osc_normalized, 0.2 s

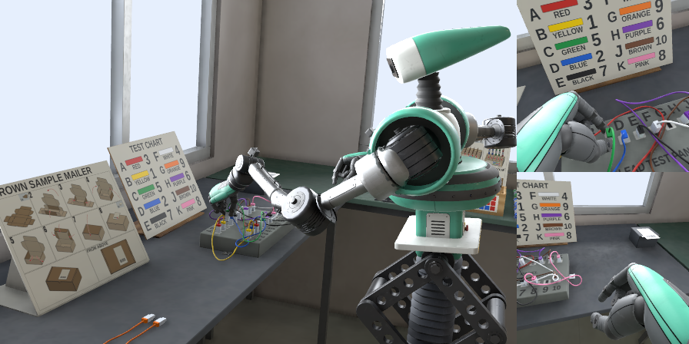R 341 -439 161, 32 45 -83, 86 -51 5, 9, tips 15 30 124, 15 64 125, 6 43 75, -10 41 66, -21 39 60. L 611 -122 93, -3 -44 -90, -100 -7 6, 2, tips 14 -35 125, 16 -58 127, 6 -45 65, -10 -43 57, -22 -42 52. Base. Camera -111 1648 635, 33 -92 -21, -94 -35 6

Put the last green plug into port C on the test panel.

[0.000, 0.000, 0.000, 0.000, 0.000, 0.000, 0.81, 0.000, 0.000, 0.000, 0.000, 0.000, 0.000, 0.000, 0.000, 0.000, 0.000, 0.000, 0.000, 0.000, 0.000, 0.000, -0.006, 0.004, -0.067, -0.034, -0.025, 0.042, 1.00, 0.000, 0.000, 0.000, 0.000, 0.000, 0.000, 0.000, 0.000, 0.000, 0.002, 0.006, 0.007, 0.000, 0.000, 0.000, 0.000, 0.000, 0.000]
